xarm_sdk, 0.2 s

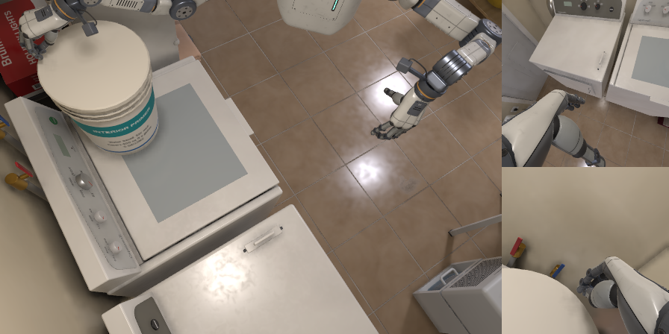R 454 -675 1343, 24 -30 -92, 58 -72 38, 0, tips 14 55 119, 23 48 122, 4 51 126, -12 51 122, -27 53 110. L 361 241 1336, -44 -26 -86, -89 -2 46, 96, tips 15 12 123, 21 -106 124, 4 -106 125, -13 -107 122, -28 -104 102. Camera 940 -81 2167, -37 1 -93, -23 97 10
right.set_servo_cartesian([454.2, -675.2, 1342.9, 157.6, 0.1, 38.9])
right.set_gripper_position(0)
right.move_thumb(14.5, 55.4, 119.1)
right.move_index(23.3, 47.9, 122.3)
right.move_middle(3.6, 51.1, 125.8)
right.move_ring(-12.1, 50.9, 121.6)
right.move_little(-27.3, 53.0, 109.7)
left.set_servo_cartesian([361.2, 240.7, 1336.3, 152.2, -12.8, -82.2])
left.set_gripper_position(850)
left.move_thumb(15.0, 12.0, 123.1)
left.move_index(21.1, -105.7, 124.2)
left.move_middle(4.0, -106.2, 125.3)
left.move_ring(-12.5, -106.9, 121.5)
left.move_little(-28.1, -104.4, 102.2)

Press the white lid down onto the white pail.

right.set_servo_cartesian([442.3, -686.0, 1325.9, 157.7, 0.2, 37.2])
right.move_thumb(11.8, 41.5, 124.1)
right.move_index(24.8, 50.9, 124.3)
right.move_middle(3.9, 49.2, 124.4)
right.move_ring(-12.1, 51.3, 121.7)
right.move_little(-27.3, 53.4, 109.7)
left.set_servo_cartesian([361.7, 240.9, 1336.0, 152.1, -12.7, -82.2])
